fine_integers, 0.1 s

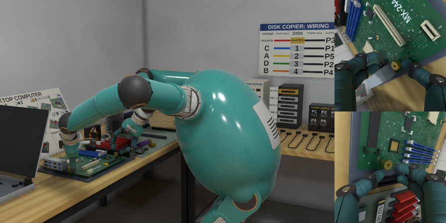R 376 157 47, 57 10 -82, 80 16 58, 22, tips 0 -20 145, 12 20 147, -12 20 147. L 440 376 51, 39 -52 -76, -45 62 -65, 39, tips 0 29 145, 12 -28 146, -12 -28 146. Base. Camera -416 1469 500, 39 -90 -19, -92 -40 -1
37644,15744,4678,16973,20579,6442,2248,0,-1965,14513,1152,2009,14675,-1152,1977,14670,43964,37640,5136,-8536,26244,-9574,3937,0,2851,14509,1151,-2824,14635,-1151,-2767,14618,0,0,0

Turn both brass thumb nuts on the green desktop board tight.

38831,15998,4677,16989,20590,6410,2362,0,-2089,14515,1151,2019,14670,-1152,1950,14677,44697,36874,5034,-8544,26277,-9557,4012,0,2951,14509,1152,-2832,14630,-1151,-2776,14612,16,11,0
